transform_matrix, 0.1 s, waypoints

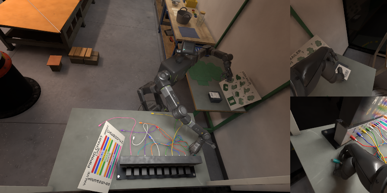R 660 -309 857, 35 -5 -93, -16 -99 0, 14, tips 17 27 106, 17 67 108, 6 43 74, -10 40 66, -22 39 60. L 375 369 1163, 6 -35 -93, -99 -17 0, 14, tips 17 -27 106, 17 -68 108, 6 -44 74, -10 -41 66, -21 -39 60. Base. Camera 426 -941 2057, -34 47 -81, 66 74 15
right matrix: 0.921 -0.164 0.354 0.660 -0.155 -0.986 -0.055 -0.309 0.358 -0.005 -0.934 0.857; gripper: 0.014; thumb: 0.017 0.027 0.106; index: 0.017 0.067 0.108; middle: 0.006 0.043 0.074; ring: -0.010 0.040 0.066; little: -0.022 0.039 0.060
left matrix: 0.157 -0.985 0.065 0.375 -0.920 -0.170 -0.354 0.369 0.360 -0.004 -0.933 1.163; gripper: 0.014; thumb: 0.017 -0.027 0.106; index: 0.017 -0.068 0.108; middle: 0.006 -0.044 0.074; ring: -0.010 -0.041 0.066; little: -0.021 -0.039 0.060
base: 0.000 0.000 0.000

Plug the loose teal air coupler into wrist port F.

right matrix: 0.923 -0.154 0.353 0.662 -0.143 -0.988 -0.058 -0.310 0.358 0.002 -0.934 0.846; ring: -0.010 0.040 0.065; little: -0.021 0.039 0.059
left matrix: 0.163 -0.984 0.068 0.374 -0.918 -0.177 -0.354 0.368 0.360 -0.005 -0.933 1.163; thumb: 0.017 -0.026 0.106; middle: 0.006 -0.044 0.073; ring: -0.010 -0.040 0.065; little: -0.021 -0.039 0.059
base: 0.000 0.000 0.001
